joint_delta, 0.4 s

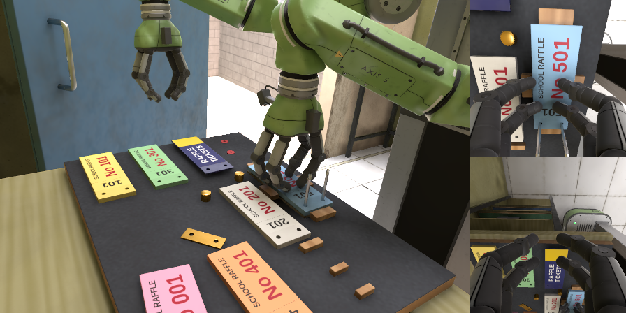R joints 32 -21 83 49 121 155 -99, 422 -380 1015, -1 14 -99, -100 -5 0, 23, tips 18 -20 147, 18 20 147, -18 20 147, -18 -20 147. L joints -46 -24 58 77 122 146 169, 321 -59 944, -2 0 -100, -100 -2 2, 27, tips 18 20 143, 18 -24 144, -18 -15 142, -18 15 142. Torso joints 806. Base. Camera 678 345 1235, -47 -77 -43, -86 50 6

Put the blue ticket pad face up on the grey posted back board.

R500499501500500500500500t500500500i500500500m500500500r500500500 L499499500499501502499504t500508503i500498501m500489503r500511503 B500500500
